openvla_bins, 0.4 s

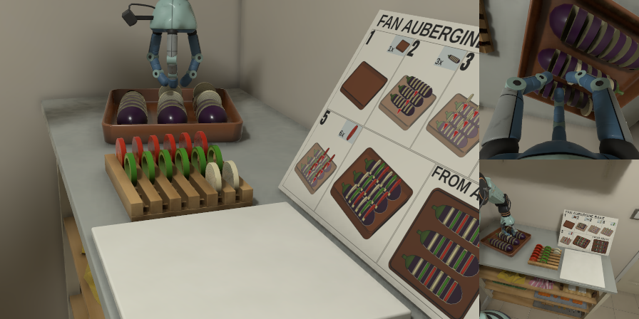R -126 -154 1178, -2 97 23, -3 -23 97, 25, tips 0 -21 147, 18 11 147, -18 10 147. Base. Camera 346, 2 -94 -33

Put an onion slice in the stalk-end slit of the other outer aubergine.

147 151 59 132 189 148 46 128 128 128 128 128 128 128 128 128 128 128 128
